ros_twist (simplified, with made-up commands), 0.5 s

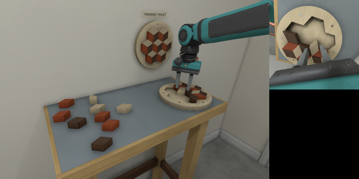R 502 47 47, 0 0 -100, 72 70 0, 39. Camera -51 461 342, 85 -28 -44, -30 -95 2

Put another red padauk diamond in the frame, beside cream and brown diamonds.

twist: {linear: {x: -0.004, y: 0.024, z: 0.036}, angular: {x: 0.00, y: 0.00, z: 0.00}}
gripper: {position: 0.037}
